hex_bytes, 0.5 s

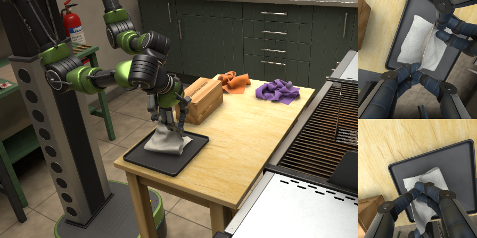R -67 609 988, 10 99 2, -69 8 -72, 0, tips 0 -3 145, 12 3 147, -12 6 146. L -139 603 1049, -1 96 -27, -25 -26 -93, 0, tips 0 -3 141, 12 -2 148, -12 2 143. Base. Camera 687, -6 51 86, 99 11 0

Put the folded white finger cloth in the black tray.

7B775092C7E17CD807FFF8008008008008008008008008008396B290C8497F2832FFF800800800800800800800800800800800800
